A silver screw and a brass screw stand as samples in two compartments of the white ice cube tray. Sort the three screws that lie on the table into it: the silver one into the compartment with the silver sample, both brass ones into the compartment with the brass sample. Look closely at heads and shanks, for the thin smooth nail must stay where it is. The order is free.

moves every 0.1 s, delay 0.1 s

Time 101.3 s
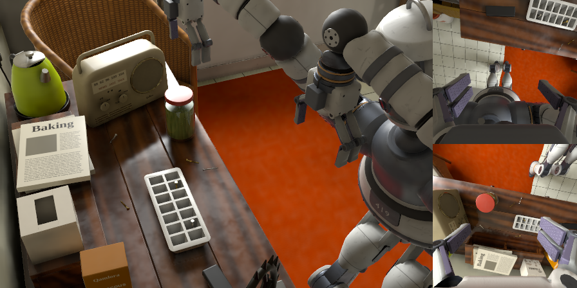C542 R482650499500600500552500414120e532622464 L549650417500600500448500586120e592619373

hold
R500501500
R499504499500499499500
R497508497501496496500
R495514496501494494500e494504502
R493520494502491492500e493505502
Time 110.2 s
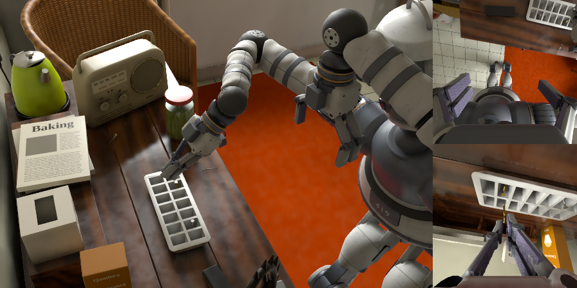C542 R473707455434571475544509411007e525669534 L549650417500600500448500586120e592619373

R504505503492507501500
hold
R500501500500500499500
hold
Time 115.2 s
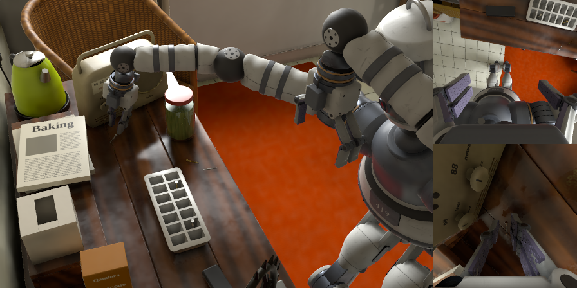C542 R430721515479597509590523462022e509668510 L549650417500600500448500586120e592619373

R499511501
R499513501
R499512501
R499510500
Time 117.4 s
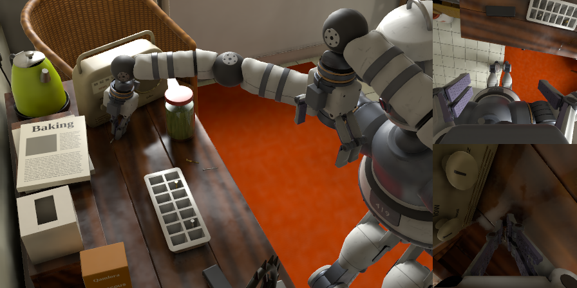C542 R429727515479597509590522462007e508671509 L549650417500600500448500586120e592619373

R505501496499500497500
R511501492498500495500
R515501489497500494500
R518501487497501493500
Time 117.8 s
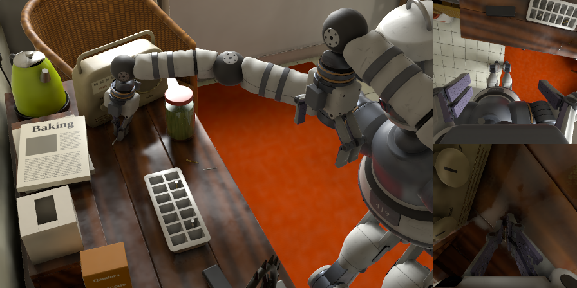C542 R431727513483598507590518462007e508670509 L549650417500600500448500586120e592619373

R519501486497501492500
R519502485497500491500
R518502486496500491500
R516503488497500493500
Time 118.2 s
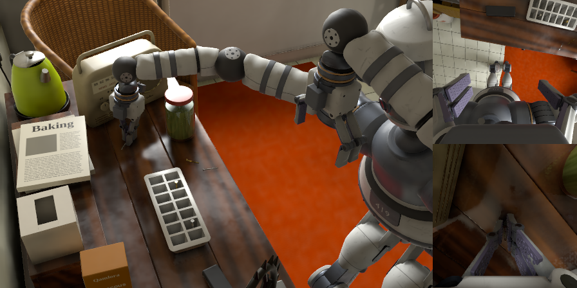C542 R438727508493600503591508460006e510669512 L549650417500600500448500586120e592619373

R513504491497500495500
R508505495498500496500
R505506497
hold
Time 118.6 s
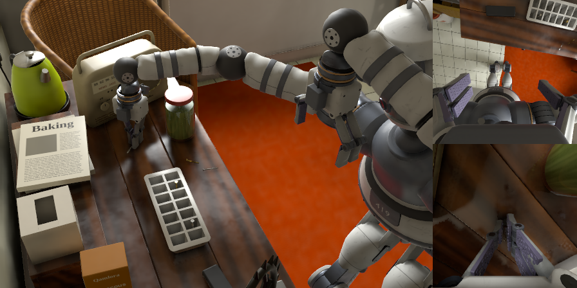C542 R442727505498600500592502460007e510668513 L549650417500600500448500586120e592619373

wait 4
R501505500
R500505500500500499508
hold
hold
hold
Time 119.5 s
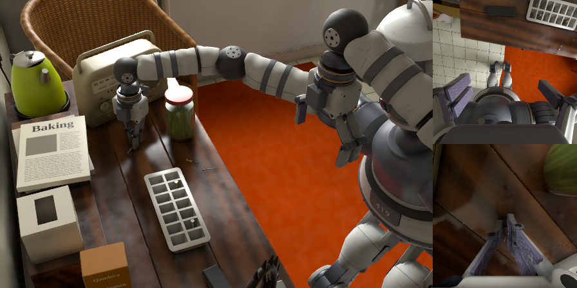C542 R442727505499600500591501460007e510668513 L549650417500600500448500586120e592619373

hold
hold
hold
hold
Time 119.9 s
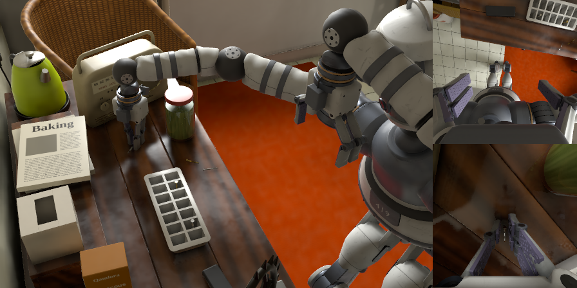C542 R443727505499600500592501460014e510669512 L549650417500600500448500586120e592619373

R500502500500500500492
hold
hold
hold
hold
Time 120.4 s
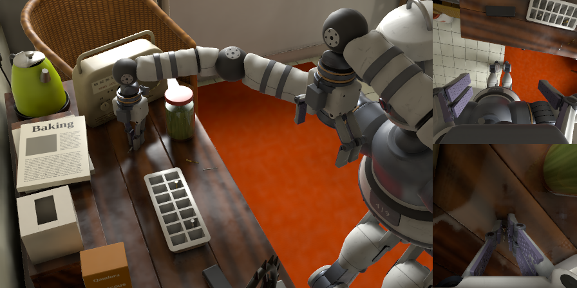C542 R443728505500600500592500460007e510669512 L549650417500600500448500586120e592619373

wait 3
R500494498500497501500
R503486494499494502500
R508474484499486505500e512492520
R514468475499478508500
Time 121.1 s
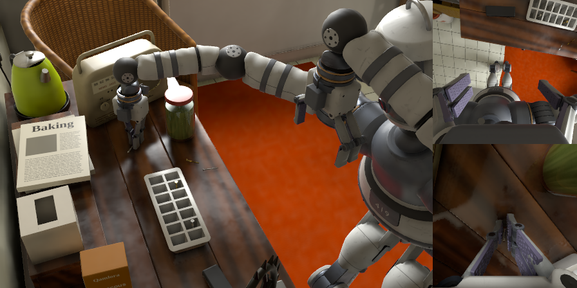C542 R443725504498600500593501463007e511667514 L549650417500600500448500586120e592619373

R519468466499470511500
R522473459500465513500
R524479455501461515500
R526483452503458516500
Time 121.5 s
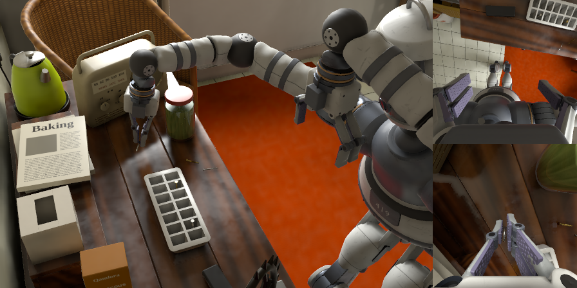C542 R450714492485599496599515498007e518665525 L549650417500600500448500586120e592619373

R527487451505458517500
R528489449508457518500
R528491448510458519500
R528493448512458520500
